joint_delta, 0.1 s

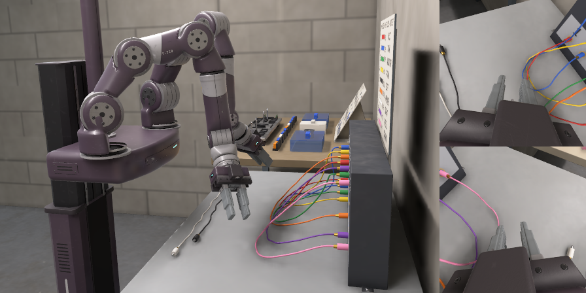R joints -28 33 31 110 95 -46 -20, 408 -183 102, 35 -63 -69, -78 -60 15, 29. L joints -19 25 29 124 73 -44 -1, 399 231 131, 42 56 -71, 80 -60 0, 29. Torso joints 780. Base. Camera 667 -1245 510, -27 94 -21, 96 26 -3

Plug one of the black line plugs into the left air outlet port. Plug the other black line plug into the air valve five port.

R451516491498617493533500 L571499541509465483564500
